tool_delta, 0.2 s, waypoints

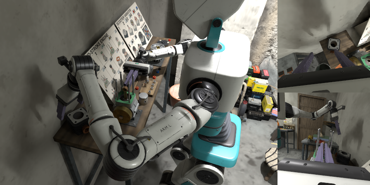R -53 644 812, -29 0 -96, -96 0 29, 5. L -261 594 604, -36 90 23, 54 0 84, 93. Base. Camera 824, 0 65 76, 100 0 0

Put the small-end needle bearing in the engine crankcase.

R500500507500500500503 L500500500 B500500499
